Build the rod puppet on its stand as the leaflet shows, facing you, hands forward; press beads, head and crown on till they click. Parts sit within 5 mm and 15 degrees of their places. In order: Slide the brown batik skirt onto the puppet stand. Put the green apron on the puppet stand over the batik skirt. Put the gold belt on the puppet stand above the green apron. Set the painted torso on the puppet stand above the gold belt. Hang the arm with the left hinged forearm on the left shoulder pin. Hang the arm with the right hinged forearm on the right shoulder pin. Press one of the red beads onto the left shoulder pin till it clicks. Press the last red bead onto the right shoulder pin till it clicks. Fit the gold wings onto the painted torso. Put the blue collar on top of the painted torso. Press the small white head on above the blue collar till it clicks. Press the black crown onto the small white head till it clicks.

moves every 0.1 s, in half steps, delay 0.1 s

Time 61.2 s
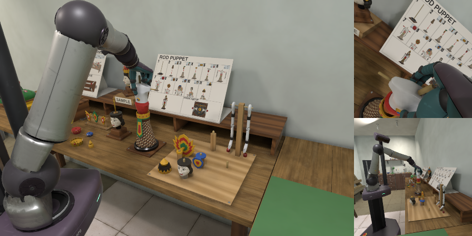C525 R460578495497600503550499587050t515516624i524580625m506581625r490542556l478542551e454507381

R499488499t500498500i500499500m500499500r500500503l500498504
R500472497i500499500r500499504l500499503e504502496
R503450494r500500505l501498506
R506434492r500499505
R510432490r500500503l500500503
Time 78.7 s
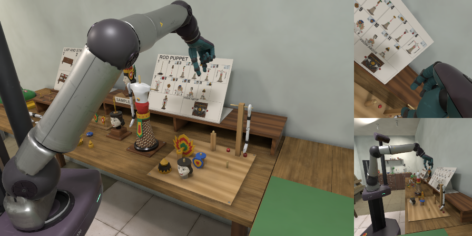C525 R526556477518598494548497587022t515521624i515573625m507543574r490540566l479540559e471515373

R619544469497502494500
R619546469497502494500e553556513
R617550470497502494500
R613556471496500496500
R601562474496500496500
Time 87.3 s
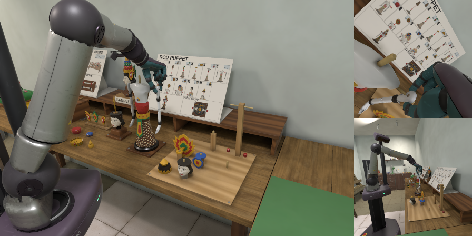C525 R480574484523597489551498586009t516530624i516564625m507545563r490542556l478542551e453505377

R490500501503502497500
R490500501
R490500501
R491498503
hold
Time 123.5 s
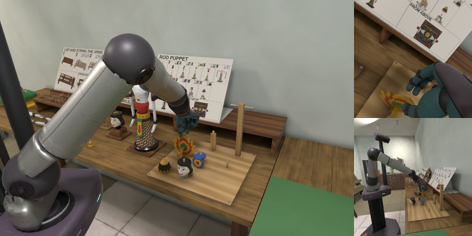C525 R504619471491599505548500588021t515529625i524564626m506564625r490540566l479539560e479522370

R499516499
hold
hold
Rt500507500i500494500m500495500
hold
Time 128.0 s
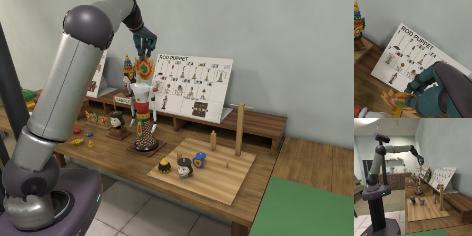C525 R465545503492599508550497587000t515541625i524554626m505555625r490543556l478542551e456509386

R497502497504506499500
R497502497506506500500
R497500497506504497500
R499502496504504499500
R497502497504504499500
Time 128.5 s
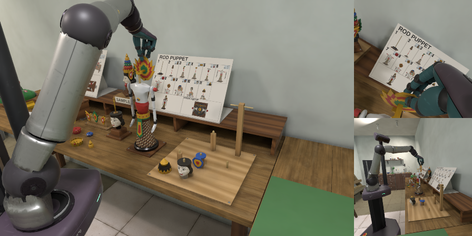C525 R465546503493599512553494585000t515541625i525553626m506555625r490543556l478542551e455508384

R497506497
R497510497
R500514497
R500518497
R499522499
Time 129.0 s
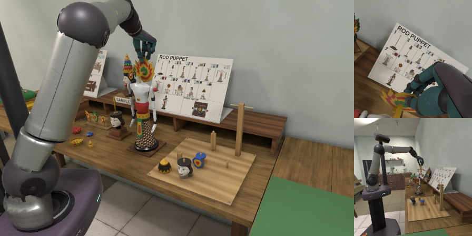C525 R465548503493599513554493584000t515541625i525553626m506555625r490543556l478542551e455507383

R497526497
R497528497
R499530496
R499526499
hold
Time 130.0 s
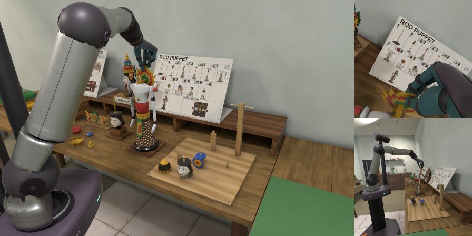C525 R465556503493599513554493584000t515541625i522554626m506555625r490543556l478542551e455507383

Rt503517493i499490496m500492496
Rt501506498i500497499m500497499
Rt500499500i500501500m500501500
Rt500497500i500503500m499503500
Rt500495500i500504500m500505500
Rt500490499i500508499m500509499r500498504l500499504
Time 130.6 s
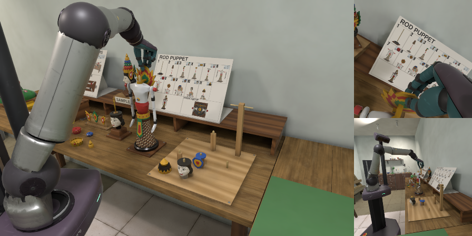C525 R465556503493599513554493584003t515539625i523556626m506557625r490543556l478542551e455507383

Rt500493500i500506500m500507500r500499503l500499503
Ri501503500m500501500r500498506l501498506
R499496499t500494500i501505500m500503501r500499504l501499503
R500480494500502500500t501483500i500516500m500515500r500500504l500500503
R505464490500504500500t501483500i500517500m500517500r500500502l500500502
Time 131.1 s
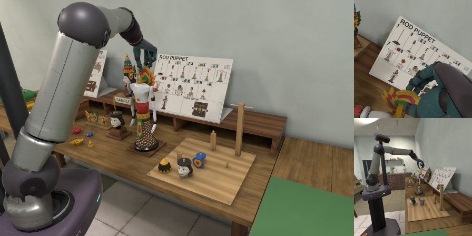C525 R465556503493599513554493584023t515528625i524566626m506566625r490541562l478540557e455507383

R520452481500510500500r500500502
R539456469497516500500r500500502
R564474451494524500500r500500502l501500501e496492479
R581498438494530500500r500499501e498492472
R589530428493534501500r500499501
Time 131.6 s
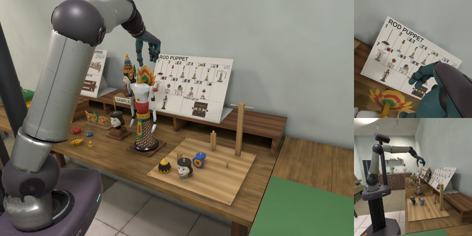C525 R471548498494599512561494579053t515513625i524581626m506581625r490541565l478539559e453506380

R585554426493536501500
R576574429493538501500
R569586433494540500500
R562592434494540500500
R556598437494540500500
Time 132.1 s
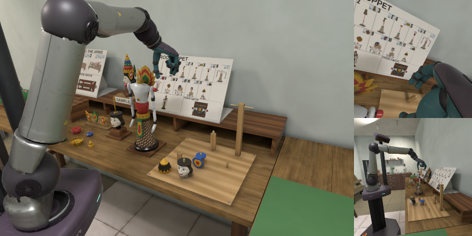C525 R490561483496600508581498559054t515512625i524581626m506581625r490540566l479539559e451504374

R553602440496540501500
R552604441497540500500e514508512
R552606441497540500500
R550606442496540498500
R550606445496540498500
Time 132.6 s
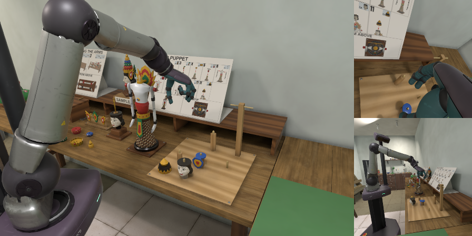C525 R503584470498600506595500531054t515512625i524581626m506581625r490540566l479539559e452504375

R551606447496540498500
R554606447497538500500
R555606451499538499500e548536540
R548604461499536499500e551542543
R538598470497532497500e547546547
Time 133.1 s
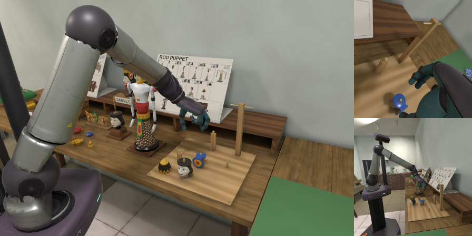C525 R516610458500600504600500499054t515512625i524581626m506581625r490540566l479539559e462512384

R522580482497524497500
R509556492500516497500
R502530496500510497500
hold
hold
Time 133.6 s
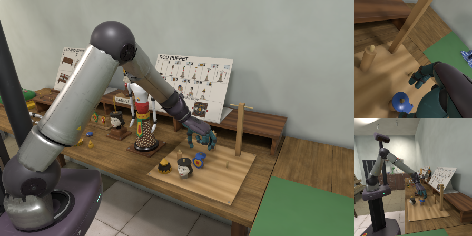C525 R521625455502600503599499483054t515512625i524581626m506581625r490540566l479539559e467518391

R499498499500500500500
hold
R497500500
R497510500
R499524501
R500536500
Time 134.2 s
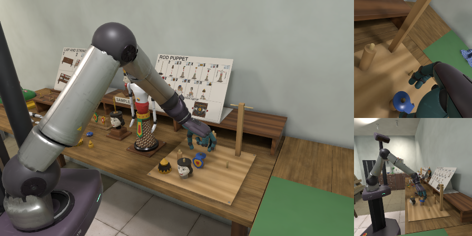C525 R521626455502600503599499483054t515512625i524581626m506581625r490540566l479539559e467518391

R497540500
R499534499
R497524497
R499514499
hold
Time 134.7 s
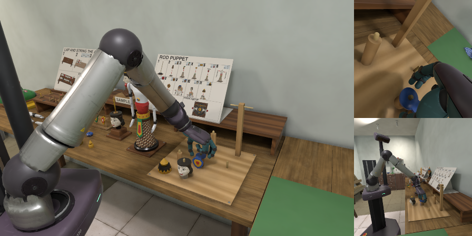C525 R521633455502600503599499483054t515512625i524581626m506581625r490540566l479539559e469521395

hold
Rt500506500i500494500m500494500
Rt500512500i500488500m500488500
Rt500512500i500488500m500488500
Rt500509500m500495500
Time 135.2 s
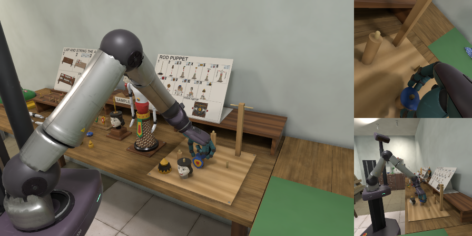C525 R521634455502600503599499483038t515520625i524572626m506573625r490540566l479539559e469522395

Rt500503499i500497499m500498499
Rt500511497i499494498m500495498r500500498l500500498
R497498497t501519494i499490497m500491496r500500497
Rt501521494i499490497m500490496r500500497l500500497
Rt502522495i498488498m500489497r500500497
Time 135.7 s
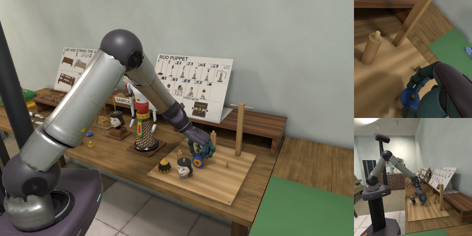C525 R521634455502600503599499483034t516522624i524570625m506571625r490540563l479540557e469522395

Rt501521495r500500497l501501498
Ri498488497r500500497l501501498
Rr500500497l500501498
hold
Rr500501497l500500498
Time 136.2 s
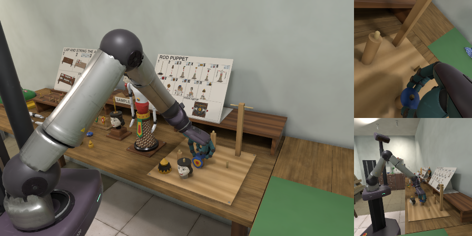C525 R521634455502600503599499483034t516522624i524570626m506571625r490540559l479541554e469522395

R497494500
R497480500l500501498
R497458500
R492432500m500488496r499501499
R484412501e473464468
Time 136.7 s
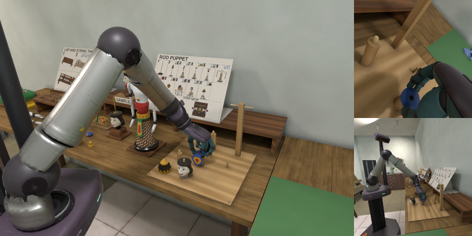C525 R520628455502600503599499483034t515522624i524569625m506571625r490541557l478542551e467519393

R473396506e464458465
R461386511499500499500i499489497r500502499e457458466
R450384517
R444384519
R441388522
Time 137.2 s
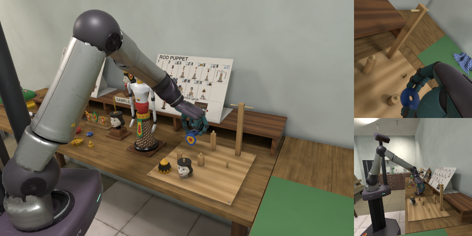C525 R512604458503600503599498483033t515522624i524569625m507571625r490543556l478542551e457509385

R440388526499500501500
R439390532
R439390535
R441392539
R442394543499500501500
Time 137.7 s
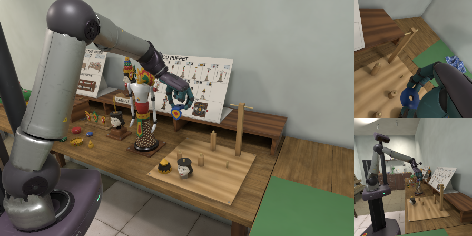C525 R500582464502600502599498483033t515522624i524569625m507571625r490543556l478542551e449505383

R443398548
R440400553e497508532
R437406559
R431414564t502522494m499489496
R423428567499500501500
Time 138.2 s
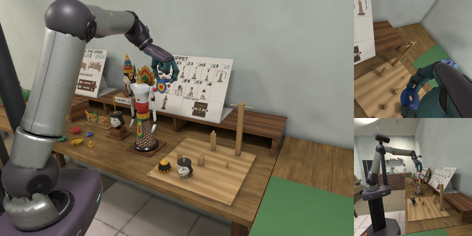C525 R487560476502600502599499483033t515522624i524569625m507571625r490543556l478542551e446505388

R414442569
R406464566
R403484563
R413510551
R432528539
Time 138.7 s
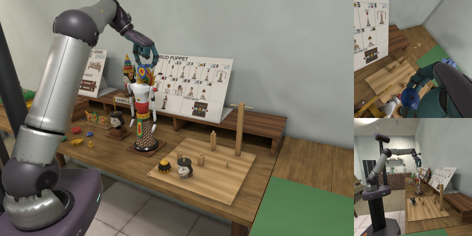C525 R466551492501600501599499483033t516522624i524568625m506571625r490543556l478542551e441512406

R458538523
R478536509500500503500
R493524501
hold
R499502499
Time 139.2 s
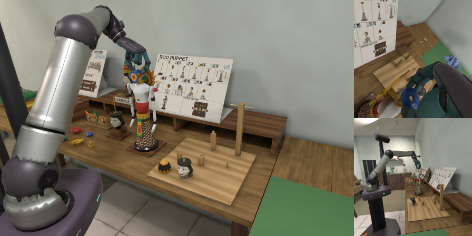C525 R460557495500600501599500483033t516522624i525569625m506571625r490543556l478542551e440513409

hold
hold
R500504497503500500500
R503510497e511504498
R503514497501500501500
R501518499501500501500
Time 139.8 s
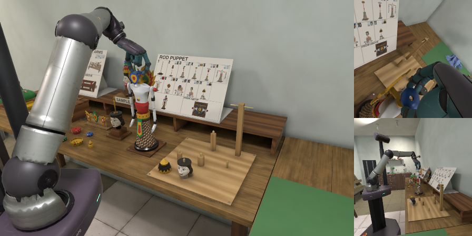C525 R461559495500600502599500483033t516522624i525569625m506571625r490543556l478542551e441514408

R499518499
R499520499
R500520497
R500524497
R500524497
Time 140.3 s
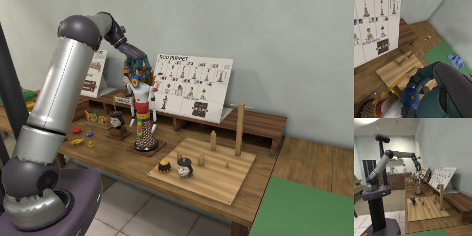C525 R460563496499600502599501483033t516522624i525569625m506571625r490543556l478542551e442514408

R499522499
hold
hold
R499500496
hold
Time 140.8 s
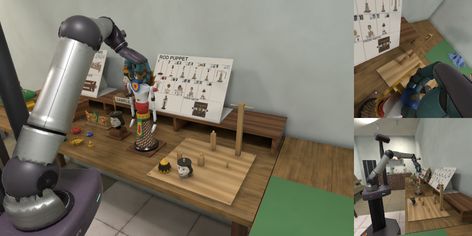C525 R460567496499600502599501483033t516522624i525569625m506571625r490543556l478542551e442514408

hold
R499498499
Rt500517496i498492498m501491497
Rt500507499i499497499m500496499
Rt500499500i500501500m500501500
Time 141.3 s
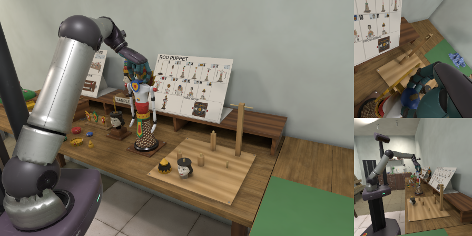C525 R460567496499600502599501483034t516521624i524569625m506571625r490543556l478542551e442514408

Rt500497500i500503500m499503500
Rt500496500i500505500m500505500
Rt500495500i500508500m500506500r500499502l500500502
Rt499497500i500506500m501504500r500498506l500499503
Rr500498504l500499503
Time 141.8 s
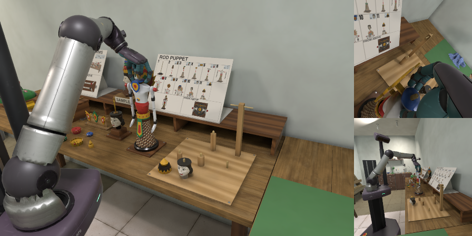C525 R460567496499600502599501483047t516516624i524577625m506578625r490542558l478541553e442514408

R500496497t499496500i499504500m500504500r500497504l501498505
R500482497t500492500i499508500m500508500r500498504
R500464494500498500500l501499504
R505450485500496500500i500504500r500500502l500500502
R512446469500494500500r500500502
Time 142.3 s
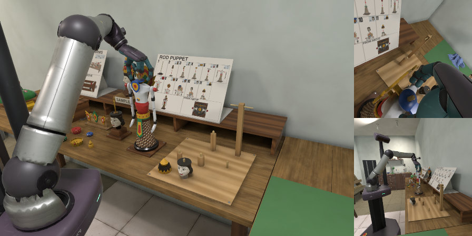C525 R461563495499600502599501484062t515509624i523585625m506585625r490539564l479539559e442514408

R527454444503494500500r500501501l500500501
R539470422503492500500r500501501
R550496404503490500500
R554518397503488500500
R556540399503488500500
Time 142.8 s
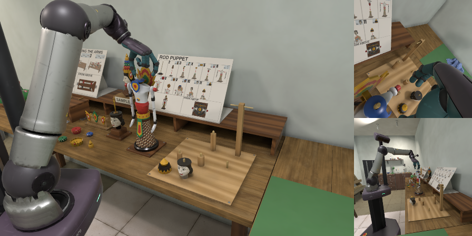C525 R468557481499600504599501490063t515508624i524586625m506586625r490540566l478539560e441505393

R557554403501490499500
R557568411500490500500
R554576417500490500500
R552584421500490500500
R551586425501492499500
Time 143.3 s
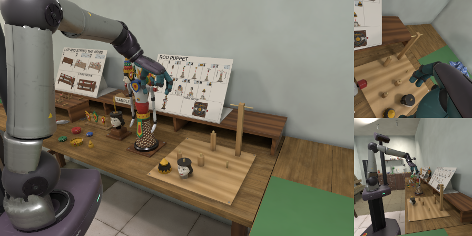C525 R482573460499600505600501499063t515508624i524586625m506586625r490540566l479539560e433498372

R552590430501492499500
R550592434501492499500e508500485
R550596434501492499500
R550596437501492499500
R549598441
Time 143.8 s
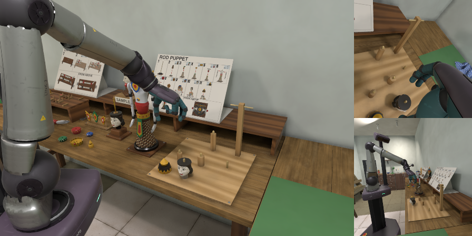C525 R493592447499600505600501505063t515508624i524586625m506586625r490540566l479539560e433498368

R549600446500494500500
R543598455
R534592463500496500500
R519574477
R510554488500498497500
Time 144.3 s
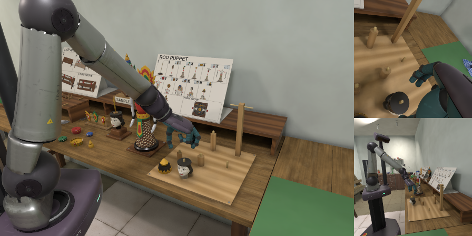C525 R504615436498600505600501509063t515508624i524586625m506586625r490540566l479539560e446502373

R503530494
hold
hold
hold
R499512499
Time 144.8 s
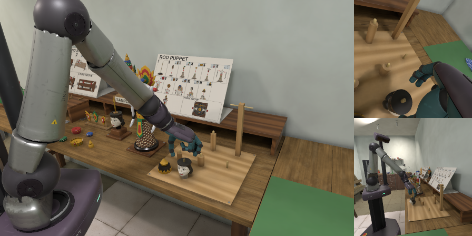C525 R504619436499600505600500509063t515508624i524586625m506586625r490540566l479539560e448503375

R497528500
R497542500
R499544499
R499538496
R497530497
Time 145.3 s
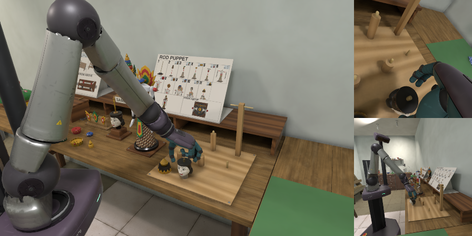C525 R504627436499600505600500510063t515508624i524586625m506586625r490540566l479539560e453506379

hold
hold
hold
Rt500506500i500494500m500494500
Rt500512500i500488500m500488500
Rt500512500i500488500m500488500
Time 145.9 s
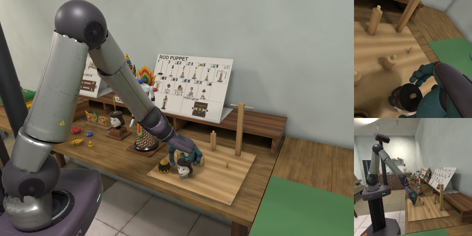C525 R504629436499600505600500509057t515511624i524582625m506582625r490540566l479539560e454506380

Rt500503500i500499500m500499500
Rt501512498i499496499m500497498r500500498l500500498
Rt502524495i499491498m500492497r500500497l501500497
Rt502527494i499487498m500488497r500500497
Ri499486498m500488497r500500497l501501497
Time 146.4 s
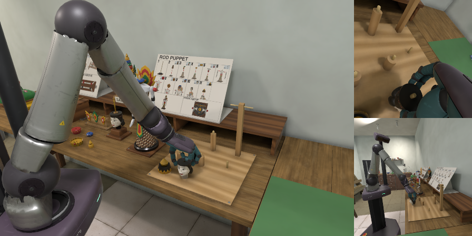C525 R504629436500600505600500509045t516518624i524578625m506577625r490540563l479539557e454506380

Rt502527493i498483497m500485496r500500497
Rr500500497l500500498
Rt502528493r500500497l500500498
hold
R499496499r500501498l500501498
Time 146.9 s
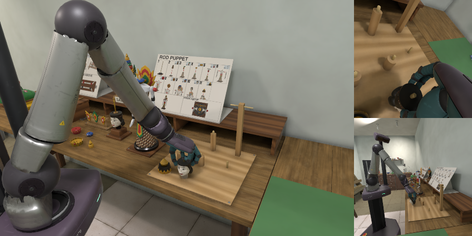C525 R504629436499600505600500509045t515517624i524577625m506576625r490540559l479540554e454506380

R499480499
R497458500
R496432501r499501499l500501498
R491412505
R483394514
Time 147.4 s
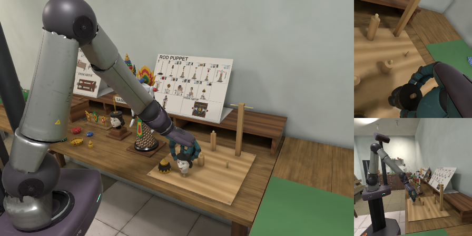C525 R504621436500600505600500509045t515517624i524577625m506576625r490541557l478541551e450504377

R474384525r500501499
R463382537503498500500
R456386547
R453388552
R454390556
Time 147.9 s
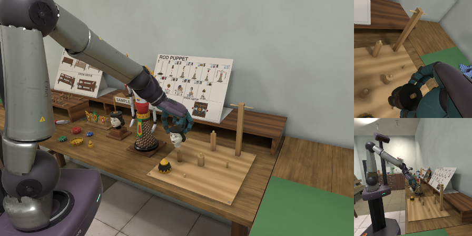C525 R496594445500600506600499510045t515517624i524577625m506576625r490542556l478542551e433498368

R457390559
R460392559
R464390561
R465390562
R468390565e529506519
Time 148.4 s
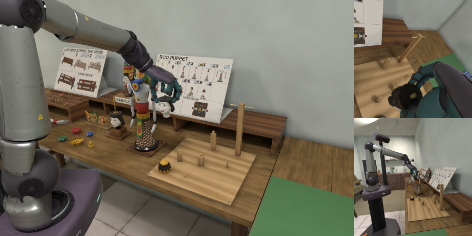C525 R487570458500600506600500510045t515517624i524577625m506576625r490542556l478542551e430497368

R467394567
R468396568
R462400571
R454408576
R445418582
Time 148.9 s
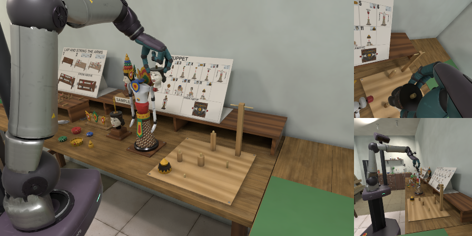C525 R479547474500600506599500510045t515517624i524577625m506576625r490542556l478542551e438500377

R432436585500502500500
R424454585
R421482577
R430504563497500500500
R450522541
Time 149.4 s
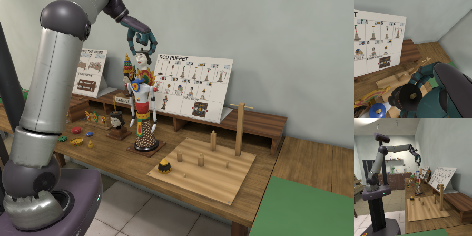C525 R465538491499600506600500509045t515517624i524577625m506576625r490542556l478542551e441506394

R472528523
R488520508
hold
hold
hold
R500508497501500501500
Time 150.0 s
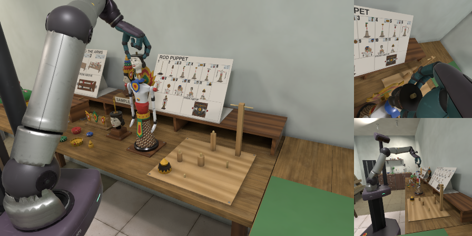C525 R460542495500600505600500509045t515517624i524577625m506576625r490542556l478542551e440508400

R499516496
R499522496
R497522497
R499522499
R500520497
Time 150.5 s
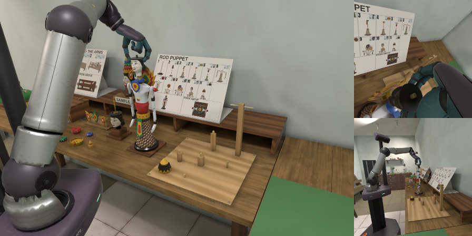C525 R460546495499600505600501509045t515517624i524577625m506576625r490542556l478542551e440508399

hold
R497510497m500487497r500501500
R499506499
hold
hold
R499498499
